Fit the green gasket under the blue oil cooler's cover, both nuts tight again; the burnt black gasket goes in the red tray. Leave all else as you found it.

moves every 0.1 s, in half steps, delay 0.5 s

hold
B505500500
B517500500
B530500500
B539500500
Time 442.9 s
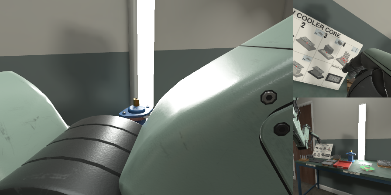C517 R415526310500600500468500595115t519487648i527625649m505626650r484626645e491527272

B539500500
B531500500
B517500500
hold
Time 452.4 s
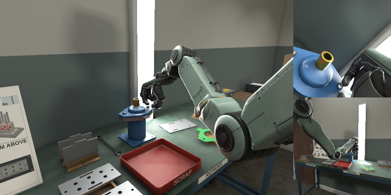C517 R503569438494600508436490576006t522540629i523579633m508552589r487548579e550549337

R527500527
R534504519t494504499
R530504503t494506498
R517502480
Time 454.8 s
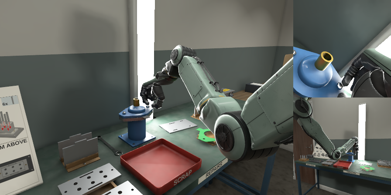C517 R503569438494600508436490576007t522540628i523579632m508552589r487548579e550549337

R526500529
R533502521t495505499
R525504501t496505499
R512502476t499502500
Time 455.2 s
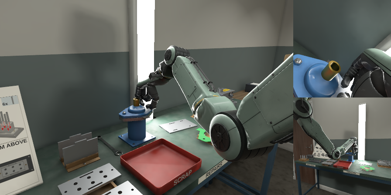C517 R499569440494600506436492576005t525538629i524572630m508552589r487548579e548546340

R495498463t500499500
R482498463t501499500
R475502473
R471506485i501494498
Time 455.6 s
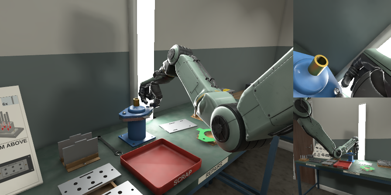C517 R505569444494600506436491576004t522540629i524573630m508552589r487548579e551546342

R478502504i501493498
R487496521i500497499
R504498533i500499500
R516502534i500501500
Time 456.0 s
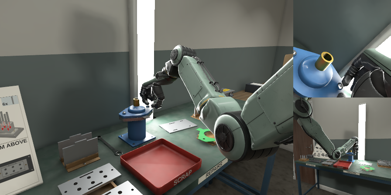C517 R502569437494600507436490576007t522540629i523578632m508552589r487548579e550549337

R526500525502500501500
R531504516t494504499
R524504512t494505498
hold
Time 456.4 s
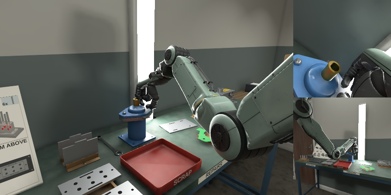C517 R499569440494600507436491576004t523539629i524572630m508552589r487548579e548546340

R497498497t500501500
Rt501499500
hold
Rt501499500
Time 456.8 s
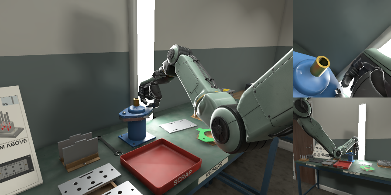C517 R503569444494600507436491576004t522539629i524573630m508552589r487548579e551546342

hold
R502500501
hold
hold
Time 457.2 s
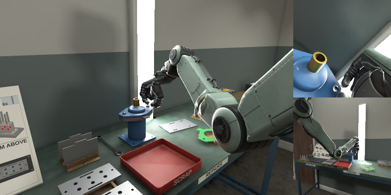C517 R503569443494600507436491576004t522540628i524573630m508552589r487548579e550546342

hold
R505500491
R508500480
R499500470
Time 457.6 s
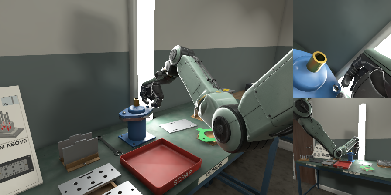C517 R504569444494600507436491576004t522540628i524573630m508552589r487548579e551546342

R485500468
R473502473
R468504482i501494498
R476504503i501493498
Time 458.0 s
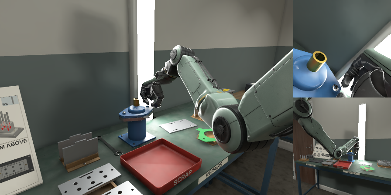C517 R505569442494600507436491576004t522540628i524573630m508552589r487548579e551547340

R488498524i501497499
R504500535i500501500
R516500534i500501500
R527500527
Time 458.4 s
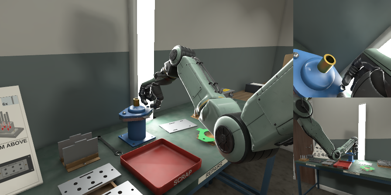C517 R501569437494600507436490576006t522539628i523577632m508552589r487548579e549549337

R533502521t494505499
R530504505t494506498
R515502479t498502499
R495498463
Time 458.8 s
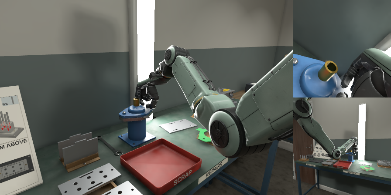C517 R499569441494600506435491576008t528536630i524573630m508552589r487548579e549546341

R481498461t501499500
R473500473t501499501
R471506487i501494498
R479504506i501493498
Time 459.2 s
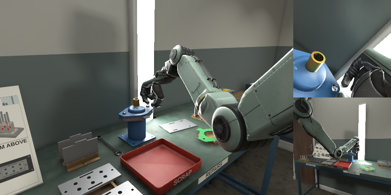C517 R505569442494600507436491576003t521541628i524573630m508552589r487548579e551547341

R487498521i500497499
R502498532i499500500
R516500534i500501500
R527500527
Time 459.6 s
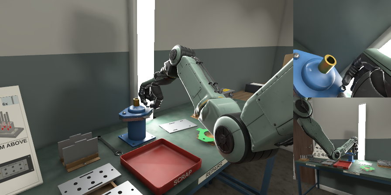C517 R500569437494600507436491576005t522540629i524575631m508552589r487548579e549549337

R530502518t496505498
R521504498t498505498
R512500476t500502499
R497498463t501500500
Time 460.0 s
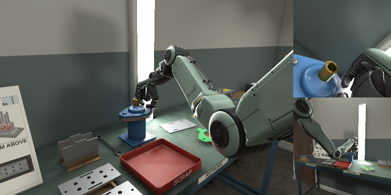C517 R500569442494600507435491576008t525535630i524573630m508552589r487548579e549546342

R484498464
R474502475
R471506485i501494498
R478504504i501494498
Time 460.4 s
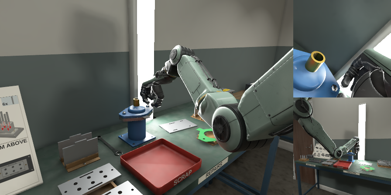C517 R505569443494600507436491576003t521540628i524573630m508552589r487548579e551547341

R487498521
R504498533i499500500
R516500536i500501500
R526500529t497501500
